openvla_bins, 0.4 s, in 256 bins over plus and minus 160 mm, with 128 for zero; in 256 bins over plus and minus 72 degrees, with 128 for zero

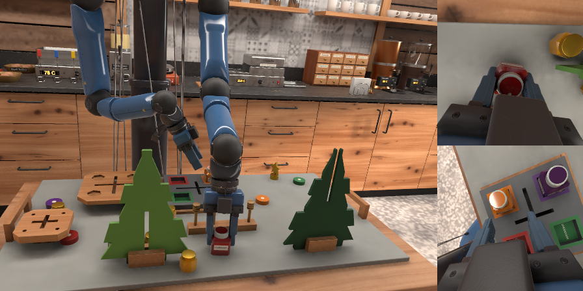R -71 51 1100, 43 82 38, 4 40 -91, 58. L 5 231 817, -6 99 10, -100 -5 -8, 46. Base. Camera 541, 8 -94 -34

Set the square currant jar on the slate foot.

124 130 124 130 132 131 157 128 124 126 128 128 128 97 128 128 128
